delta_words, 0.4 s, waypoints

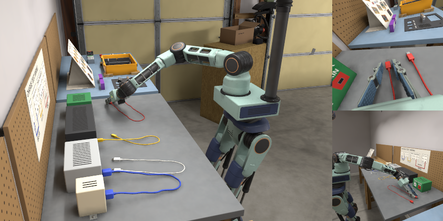R -330 707 1737, -47 53 70, 83 0 56, 32. Base. Camera 1590, 0 40 91, 100 0 0

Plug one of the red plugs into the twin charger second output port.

R close 32 B500500500
